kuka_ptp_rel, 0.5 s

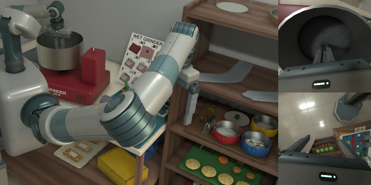R joints -2 121 29 108 -51 102 -149, 401 -449 386, 0 0 -100, 0 100 0, 128. L joints 118 80 -98 127 -83 103 -88, 437 460 188, 11 10 -99, -71 70 0, 14. Torso joints 625. Base. Camera -260 -1080 1012, 54 66 -53, 80 -60 7

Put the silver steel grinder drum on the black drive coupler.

L: PTP_REL {A1 -0.52, A2 -1.56, A3 0.98, A4 2.74, A5 0.91, A6 -0.55, A7 3.84}
L: GRIP(0.0)
